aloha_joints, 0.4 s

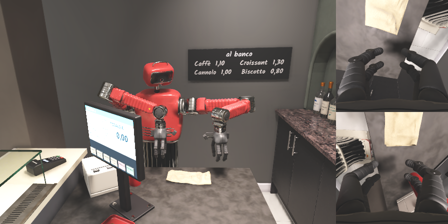R joints 126 0 -109 97 109 -70 87, 443 97 112, 17 1 -99, 98 6 17, 59, tips 18 -37 147, 18 38 147, -18 38 147, -18 -38 147. L joints 130 75 -117 112 -80 93 -127, 435 417 112, 0 0 -100, -95 -30 0, 40, tips 18 28 147, 18 -28 147, -18 -28 147, -18 28 147. Torso joints 368. Camera 1668 372 755, -94 -17 -30, -17 98 -3
[2.270, 1.316, -2.042, 1.956, -1.399, 1.618, -2.223, 0.31, 0.018, 0.028, 0.147, 0.018, -0.028, 0.147, -0.018, -0.028, 0.147, -0.018, 0.028, 0.147, 2.193, 0.005, -1.898, 1.699, 1.897, -1.217, 1.520, 0.47, 0.018, -0.037, 0.147, 0.018, 0.038, 0.147, -0.018, 0.038, 0.147, -0.018, -0.038, 0.147, 0.368]

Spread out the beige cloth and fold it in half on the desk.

done
